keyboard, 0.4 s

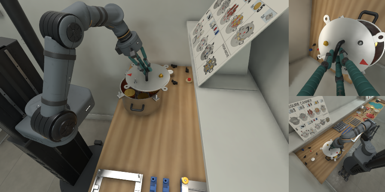R -7 491 665, 43 90 4, -53 28 -80, 22. Base. Camera 712, -3 72 70, 100 4 0

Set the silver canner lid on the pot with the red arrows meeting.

> a27 f6 s9 x11
